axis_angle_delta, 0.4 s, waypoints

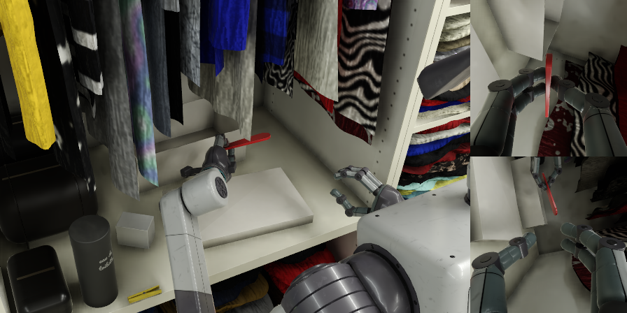R 503 -79 149, 91 42 1, 6 -15 99, 32, tips 0 -25 145, 12 24 146, -12 24 146. L 726 98 158, 78 -59 -20, 29 6 96, 0, tips 0 9 145, 12 -9 146, -12 -8 146. Camera -198 585 910, 70 -39 -60, -46 -89 4

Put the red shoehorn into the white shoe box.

right position: 0.1 0.0 0.0; rotation: 0.40 -0.85 -0.35 0.1; gripper: 3.1; thumb: 0.0 0.1 0.0; index: 0.0 0.0 0.1; middle: 0.0 -0.1 0.0
left position: 15.8 3.4 1.0; rotation: -0.06 0.41 0.91 14.4; thumb: 0.0 -2.2 -1.2; index: 0.0 1.7 -0.8; middle: 0.0 1.7 -0.8
